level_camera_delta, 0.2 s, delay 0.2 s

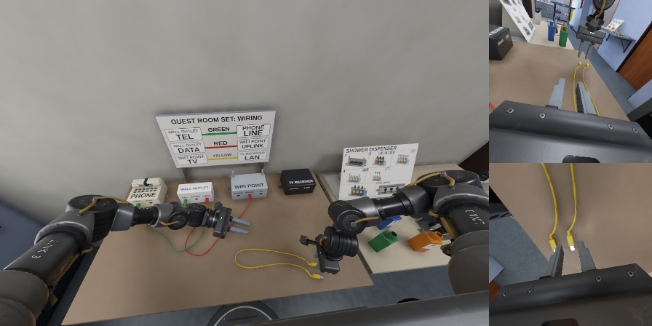R 284 714 185, 0 100 0, 14 0 99, 28. L 4 655 289, 95 26 -15, -16 0 -99, 23. Base. Camera 1620, 0 70 71, 100 0 0

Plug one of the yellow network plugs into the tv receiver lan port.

R499508500500500500500 L500500500 B500500500
